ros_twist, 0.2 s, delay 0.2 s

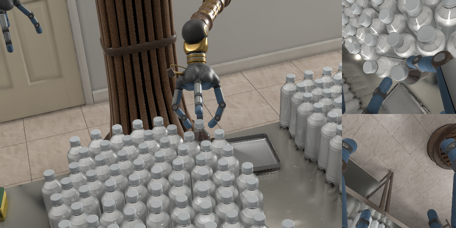R 456 -584 327, 0 0 -100, 0 100 0, 195, tips 0 -110 179, 109 0 179, 0 109 179, -109 0 179. L 1068 -78 194, 63 -20 -75, -31 -95 0, 47, tips 0 34 179, 144 0 160, 0 -33 179, -146 0 157. Camera 2394 -497 1144, -81 20 -55, 29 95 -8

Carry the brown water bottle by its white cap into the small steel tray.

right_twist: {linear: {x: 0.000, y: 0.000, z: 0.000}, angular: {x: 0.00, y: 0.00, z: 0.00}}
right_gripper: {position: 0.195}
right_thumb: {thumb_x: 0.000, thumb_y: 0.000, thumb_z: 0.000}
right_index: {index_x: 0.000, index_y: 0.000, index_z: 0.000}
right_middle: {middle_x: 0.000, middle_y: 0.000, middle_z: 0.000}
right_ring: {ring_x: 0.000, ring_y: 0.000, ring_z: 0.000}
left_twist: {linear: {x: 0.000, y: -0.001, z: 0.000}, angular: {x: 0.00, y: 0.00, z: 0.00}}
left_gripper: {position: 0.041}
left_thumb: {thumb_x: 0.000, thumb_y: -0.025, thumb_z: 0.000}
left_index: {index_x: -0.006, index_y: 0.000, index_z: 0.006}
left_middle: {middle_x: 0.000, middle_y: 0.024, middle_z: -0.005}
left_ring: {ring_x: 0.000, ring_y: 0.000, ring_z: 0.000}
